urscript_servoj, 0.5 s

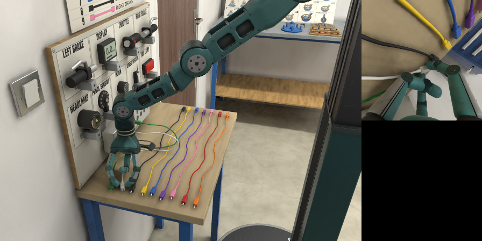R joints -20 46 17 0 -63 -83, 519 261 832, -14 62 -77, -18 75 64, 30, tips 0 29 107, 18 10 152, -17 10 152. Torso joints 778. Base. Camera 116 970 1511, 25 -83 -50, -96 -29 0
servoj([-0.3556, 0.8100, 0.2983, -0.0071, -1.1036, -1.4404])
rq_move(204)
set_thumb([0.000, 0.029, 0.107])
set_index([0.018, 0.010, 0.152])
set_middle([-0.017, 0.010, 0.152])
set_torso([0.778])
set_base([0.000, 0.000, 0.0000])

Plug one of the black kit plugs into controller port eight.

servoj([-0.3612, 0.5817, 0.8731, 0.0019, -1.4502, -1.4026])
set_middle([-0.017, 0.010, 0.153])
set_base([0.000, 0.000, 0.0001])
